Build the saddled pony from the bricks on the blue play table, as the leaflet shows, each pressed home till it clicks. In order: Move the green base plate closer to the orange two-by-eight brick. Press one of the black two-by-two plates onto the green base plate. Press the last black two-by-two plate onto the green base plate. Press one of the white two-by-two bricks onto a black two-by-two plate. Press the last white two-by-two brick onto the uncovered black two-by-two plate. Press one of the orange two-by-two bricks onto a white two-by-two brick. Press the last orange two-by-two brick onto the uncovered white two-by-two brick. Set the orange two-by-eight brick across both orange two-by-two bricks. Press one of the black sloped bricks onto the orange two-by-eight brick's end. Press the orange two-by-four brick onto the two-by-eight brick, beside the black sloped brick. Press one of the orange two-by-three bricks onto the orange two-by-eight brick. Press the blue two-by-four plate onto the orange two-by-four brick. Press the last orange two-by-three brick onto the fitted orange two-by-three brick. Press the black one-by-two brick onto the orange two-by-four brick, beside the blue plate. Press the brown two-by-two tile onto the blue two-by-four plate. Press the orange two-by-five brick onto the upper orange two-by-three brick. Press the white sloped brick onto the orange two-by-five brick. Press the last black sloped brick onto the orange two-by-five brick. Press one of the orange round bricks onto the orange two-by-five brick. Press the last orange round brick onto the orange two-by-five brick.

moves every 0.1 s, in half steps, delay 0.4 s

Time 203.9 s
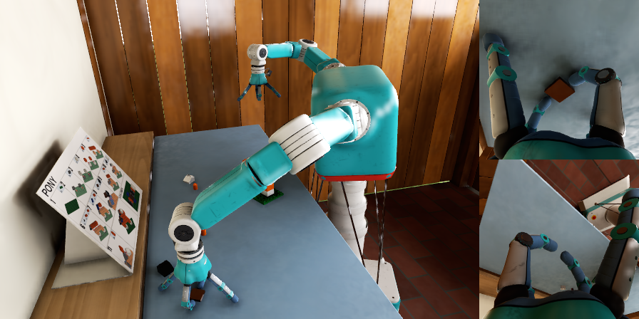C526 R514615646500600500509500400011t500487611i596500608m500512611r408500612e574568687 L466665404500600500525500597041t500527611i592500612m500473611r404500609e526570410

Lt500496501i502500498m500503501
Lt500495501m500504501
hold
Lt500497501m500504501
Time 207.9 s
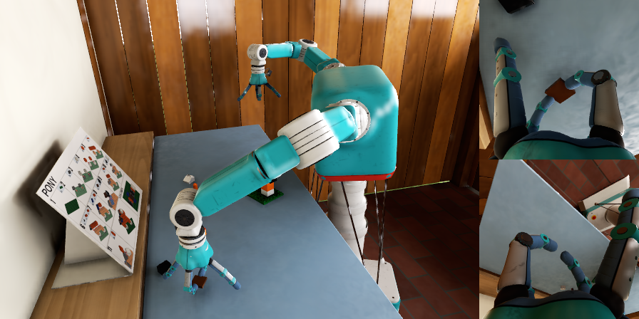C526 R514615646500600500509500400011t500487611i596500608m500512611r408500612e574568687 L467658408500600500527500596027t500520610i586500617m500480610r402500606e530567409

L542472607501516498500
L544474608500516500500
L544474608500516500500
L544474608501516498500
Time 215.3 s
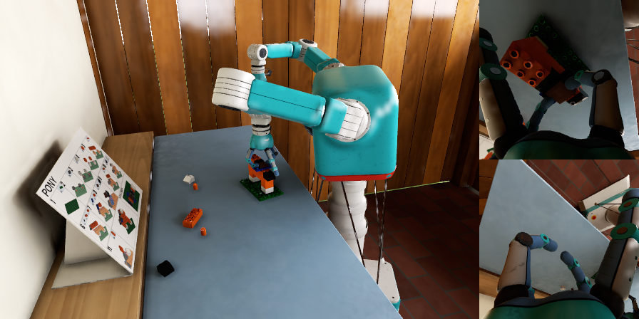C526 R514615646500600500509500400011t500487611i596500608m500512611r408500612e574568687 L512640525500600500590499544028t500521610i598500606m500479610r402500606e493555463

L503476499t500501501i499500501m500499501r501500501e509480497
L503476499i498500502m500498501
L502484501t500501501r501500502
hold
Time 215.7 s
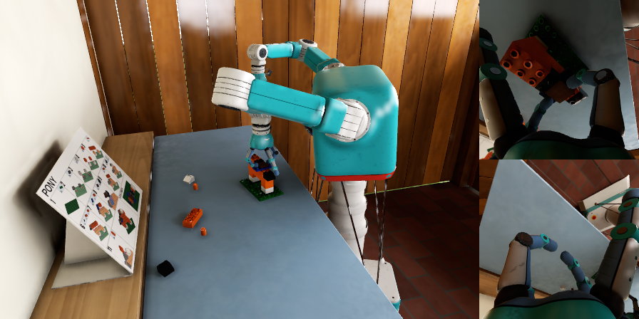C526 R514615646500600500509500400011t500487611i596500608m500512611r408500612e574568687 L512639525501600500590499544033t500523610i598500606m500477609r402500606e493554463

hold
Lt500496501m500503501
L501498498t500488501m500511501
L501500498t500491500m500509500
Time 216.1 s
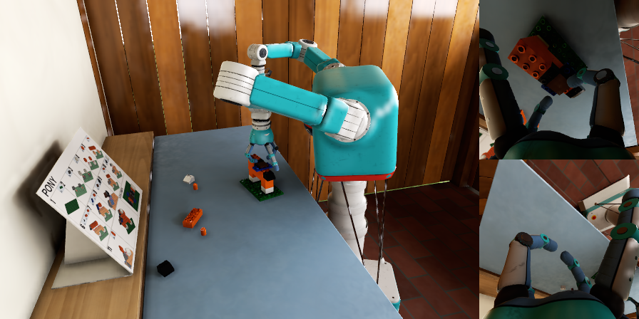C526 R514615646500600500509500400011t500487611i596500608m500512611r408500612e574568687 L512635525501600500590499544035t500524610i597500608m500476610r402500607e495551462

Lt500497497i498500501m500506496r500500499
L503502499t500499500i499500500m500503500r499500499
Lt500499499i500500501m500505498
L503502499t500493496i499500501m500512493r501500500
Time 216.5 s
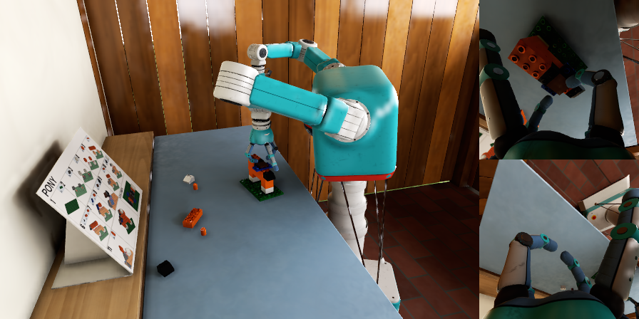C526 R514615646500600500509500400011t500487611i596500608m500512611r408500612e574568687 L512635525501600500590499544028t500520612i596500608m500479612r405500610e495551462

L502502501t500499500i501500500m500501500r498500498
L502506501t500496498i498500502m500506497r499500499
L500512500t500501503i501500499m500496505r496500496
L501516498t500499500i499500501m500502500r497500497
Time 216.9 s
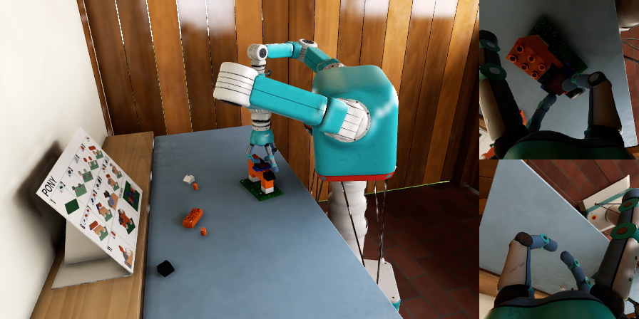C526 R514615646500600500509500400011t500487611i596500608m500512611r408500612e574568687 L512636525500600500590499544017t500515610i595500609m500485610r406500611e495551462

L501516498t500502502i502500498m500496503r498500498
L503514499i501500499
L501516498t500502503m500494504r498500498
L501512498t500503505m500494505
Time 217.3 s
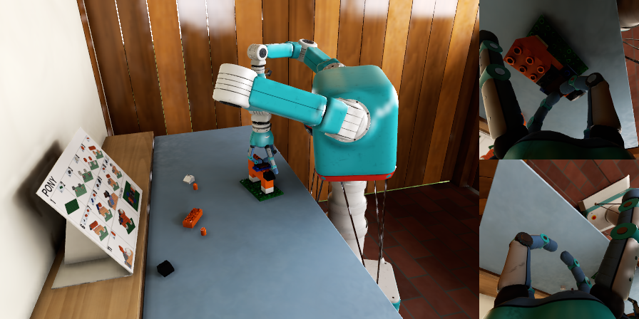C526 R514615646500600500509500400011t500487611i596500608m500512611r408500612e574568687 L512638525501600500590499544006t500511609i595500610m500492607r408500612e494553463

Lt500504504m500495504r494500495
L499504497t500502503i499500501m500500502r495500496
L499496497t500500501i495500504m500503500r498500499
L501488498t500499500m500504498r504500503
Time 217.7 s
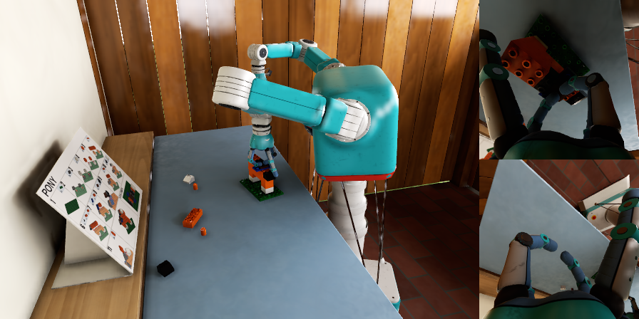C526 R514615646500600500509500400011t500487611i596500608m500512611r408500612e574568687 L512640525500600501590499544006t500510607i596500609m500491607r409500613e493554463

L501478498t500498500i495500504m500503499r506500505
L502474501t500503503i504500497m500495504r496500496
L502478501
L502486501t500503502r497500497
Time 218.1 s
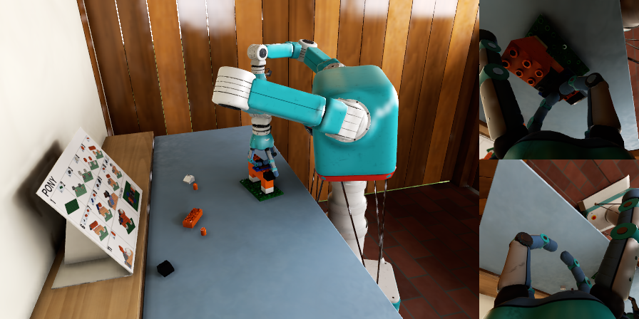C526 R514615646500600500509500400011t500487611i596500608m500512611r408500612e574568687 L512640525501600500590499544006t500510608i595500610m500491608r406500611e493554463

L500490500r497500497
hold
Lm500499500r497500497
L503498499
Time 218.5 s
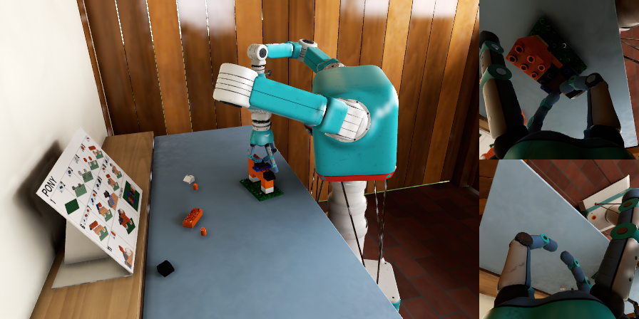C526 R514615646500600500509500400011t500487611i596500608m500512611r408500612e574568687 L512636525500600500590499544006t500511610i594500610m500491609r408500612e494552462

hold
hold
hold
L500494500
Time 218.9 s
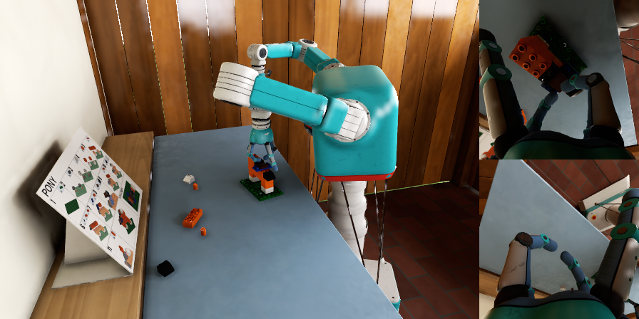C526 R514615646500600500509500400011t500487611i596500608m500512611r408500612e574568687 L512635525501600500590499544011t500513611i597500608m500488611r409500613e495551461

L500490500
L503490499
hold
hold
hold
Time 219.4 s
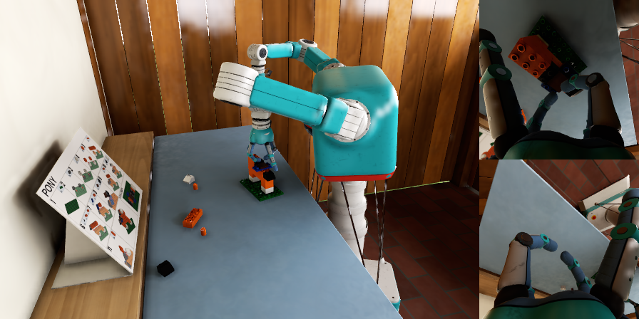C526 R514615646500600500509500400011t500487611i596500608m500512611r408500612e574568687 L512635525501600500590499544012t500513611i597500608m500487611r409500613e495551461

Lt500502502m500498502
Lt500515510m500485510
Lt500536515m500463515r495500496
Lt500547510m500453510
Lt500543501m500458502r494500495
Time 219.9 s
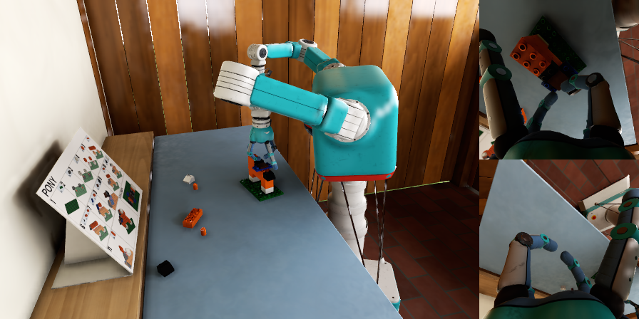C526 R514615646500600500509500400011t500487611i596500608m500512611r408500612e574568687 L512634525500600500590499544012t500513611i597500608m500487611r409500613e495551461

Lt500526497m500472497r497500497
Lr499500499
Lt500504499r499500499
Lr498500498
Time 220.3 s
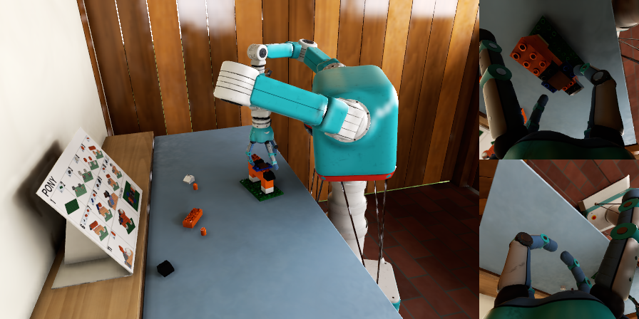C526 R514615646500600500509500400011t500487611i596500608m500512611r408500612e574568687 L512634525500600500590499544077t500546626i597500608m500456626r406500611e495551461

L492490493499488502500t500490500m500508500r498500499
L475478481500468500500t500487500m500511500e515484469
L453472463500444500500t500489499m500510499
L432474446500424500500t500492499m500509499
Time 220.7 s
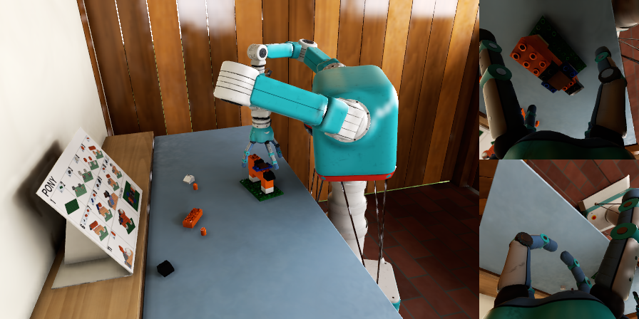C526 R514615646500600500509500400011t500487611i596500608m500512611r408500612e574568687 L512634525500600500590499544126t500572623i597500608m500428624r405500610e495551461

L417488432500412500500t500494500m500510500
L409508425500408500500t500495500m500511500e527512433
L407524425500410500500t500495500m500511500e520518448
L406532427499410502500t500494500m500511500e511524460
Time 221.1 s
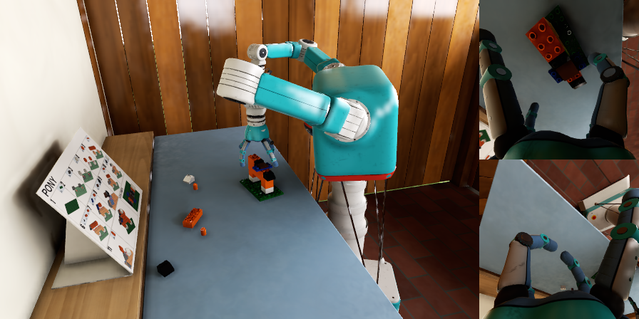C526 R514615646500600500509500400011t500487611i596500608m500512611r408500612e574568687 L506630521500600500577500564108t500560623i597500608m500439624r404500609e498548455

L406536427499410502500t500493500m500511500e506526470
L408538427499410502500t500492500m500512500e503524480
L413538431500408500500t500492500m500512500e497524489
L420534437500408500500t500493500m500505500e493522496
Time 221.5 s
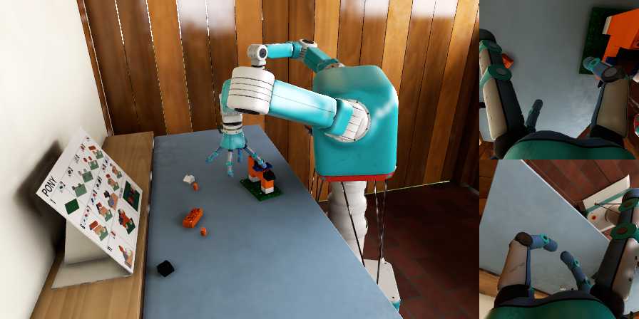C526 R514615646500600500509500400011t500487611i596500608m500512611r408500612e574568687 L489631507501600500527500596091t500554623i597500608m500449623r404500608e504551440

L432528446499410502500t500489500m500506500e492520499
L447526457499410502500t500488500e489516507
L461524470499424502500t500497499m500508498r500500501
L478518484499454502500t500490497i497500502m500519494r503500503
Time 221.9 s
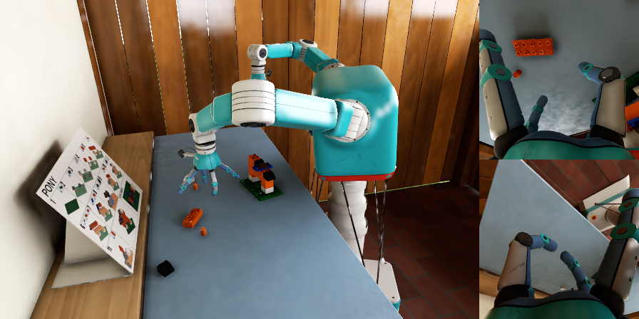C526 R514615646500600500509500400011t500487611i596500608m500512611r408500612e574568687 L469640491500600500459500591069t500545623i597500608m500462624r404500608e504557435

L492514493500478500500t500497500i499500500m500504499r501500500
L499508497t500490498i498500501m500509497r502500501
Lt500501502i502500498m500490503r498500498
Li501500499r498500498
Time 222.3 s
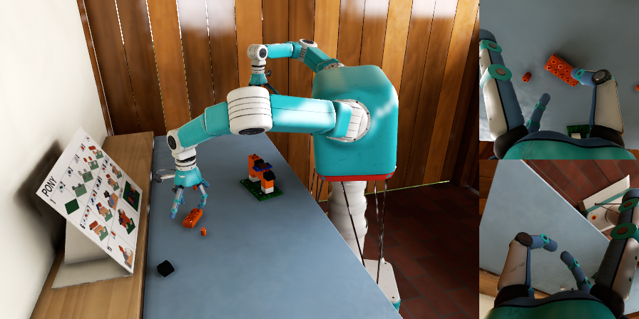C526 R514615646500600500509500400011t500487611i596500608m500512611r408500612e574568687 L454647479500600500408500539049t500533623i597500608m500470623r403500608e502561436

Lr498500498
Lt500502500r498500498
Lr498500498
Lr498500498
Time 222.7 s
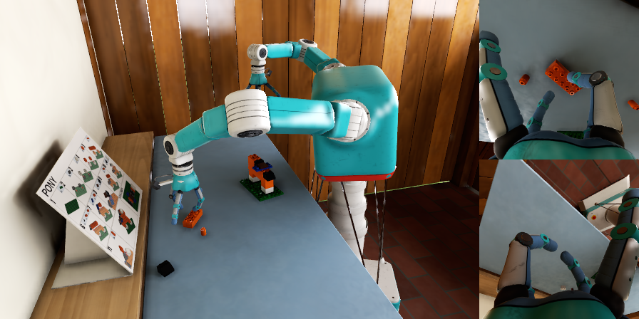C526 R514615646500600500509500400011t500487611i596500608m500512611r408500612e574568687 L453650478501600500404501530033t500526622i594500610m500479621r408500612e501562437

Li500500501
L503506499
L503522499i501500500r496500497
L503532499501502503500
L502534501
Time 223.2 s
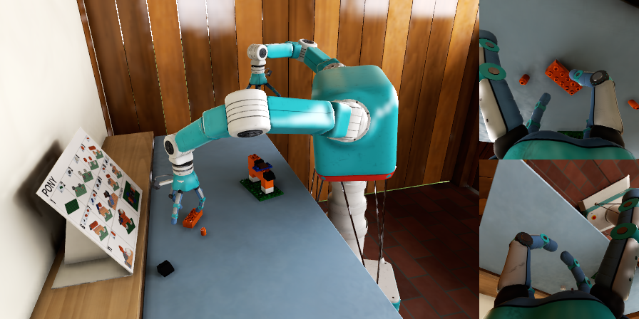C526 R514615646500600500509500400011t500487611i596500608m500512611r408500612e574568687 L453650478501600500405501530046t500530623i595500609m500470623r410500613e501562437

L502530501500500500500r497500497
L502522501r497500497
L500512500r497500497
hold
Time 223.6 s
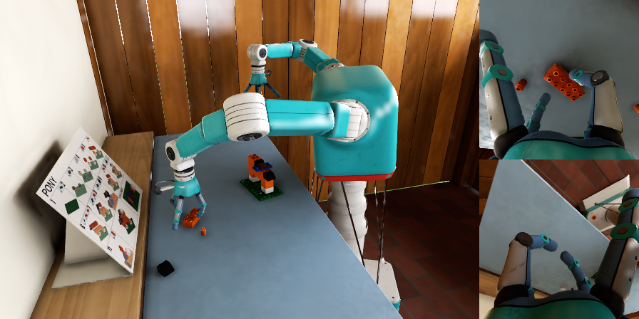C526 R514615646500600500509500400011t500487611i596500608m500512611r408500612e574568687 L453655478500600500405500531046t500530623i596500609m500470623r407500612e500564437

L503498499
hold
hold
Lt500495500m500505500r497500497
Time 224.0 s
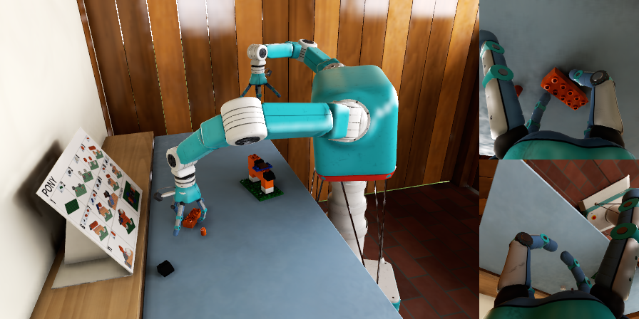C526 R514615646500600500509500400011t500487611i596500608m500512611r408500612e574568687 L453660478500600500405500531046t500530623i595500610m500470623r407500611e499567438

hold
Lt500495500m500506500
Lt500495500m500506500
Lt500495500m500506500
Lt500495500m500506500
Lt500497500m500503500
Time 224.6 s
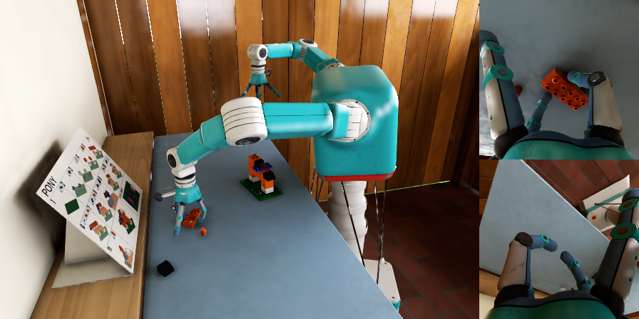C526 R514615646500600500509500400011t500487611i596500608m500512611r408500612e574568687 L453660478500600500405500531039t500526623i595500610m500473623r407500611e499567438

Lt500492496i499500500m500514493r498500498
Lt500483490i498500502m500526484r501500500
Lt500477485i495500504m500534476r503500502
Lt500477486i495500504m500532478r504500503
Li495500504r503500502
